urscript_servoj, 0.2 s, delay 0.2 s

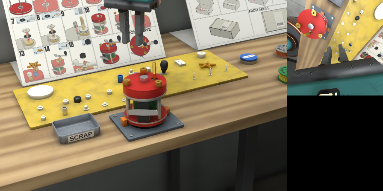R joints -23 6 94 0 79 92, 671 252 163, 1 0 -100, 93 36 1, 23. Base. Camera -62 898 515, 66 -60 -45, -69 -73 -3
servoj([-0.3938, 0.1076, 1.6478, -0.0048, 1.3769, 1.6020])
rq_move(202)
set_base([0.000, 0.000, 0.0000])

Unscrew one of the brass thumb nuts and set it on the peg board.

servoj([-0.4551, 0.0456, 1.7323, 0.0006, 1.3598, 2.6177])
set_base([0.000, 0.000, -0.0004])
